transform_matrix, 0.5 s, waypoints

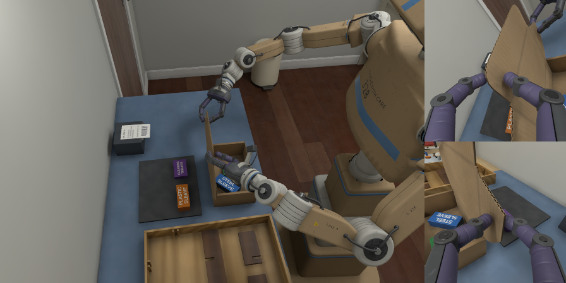R 615 -128 170, 45 84 -31, 88 -47 0, 7, tips 0 -11 146, 0 12 147. L 594 120 267, 59 -76 -26, -74 -38 -56, 20, tips 0 19 146, 0 -18 146. Base. Camera 615 752 1041, -1 -66 -75, -100 3 0
right matrix: 0.145 0.882 0.449 0.615 0.274 -0.472 0.838 -0.128 0.951 0.002 -0.310 0.170; gripper: 0.007; thumb: 0.000 -0.011 0.146; index: 0.000 0.012 0.147
left matrix: -0.333 -0.735 0.590 0.594 -0.522 -0.378 -0.765 0.120 0.785 -0.563 -0.258 0.267; gripper: 0.020; thumb: 0.000 0.019 0.146; index: 0.000 -0.018 0.146
base: 0.000 0.000 0.000

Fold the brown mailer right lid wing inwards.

right matrix: 0.145 0.882 0.449 0.610 0.273 -0.472 0.838 -0.130 0.951 0.002 -0.309 0.170; gripper: 0.000; thumb: 0.000 0.001 0.141; index: 0.000 -0.005 0.139
left matrix: -0.741 -0.310 0.596 0.574 -0.644 0.074 -0.762 0.111 0.192 -0.948 -0.254 0.264; thumb: 0.000 0.019 0.147; index: 0.000 -0.018 0.147
